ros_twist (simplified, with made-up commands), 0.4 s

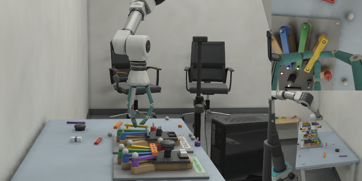R 369 -393 72, 1 -1 -100, -88 -48 0, 16, tips 0 -15 199, 12 8 198, -11 8 199. Base. Camera 1352 867 458, -60 -78 -16, -79 61 0

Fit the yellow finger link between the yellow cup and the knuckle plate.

twist: {linear: {x: -0.002, y: 0.000, z: -0.023}, angular: {x: 0.00, y: 0.00, z: 0.00}}
gripper: {position: 0.009}
thumb: {thumb_x: 0.000, thumb_y: 0.000, thumb_z: 0.000}
index: {index_x: 0.000, index_y: 0.000, index_z: 0.000}
middle: {middle_x: 0.001, middle_y: -0.004, middle_z: 0.000}
cmd_vel: {linear: {x: 0.000, y: 0.000}, angular: {z: 0.000}}
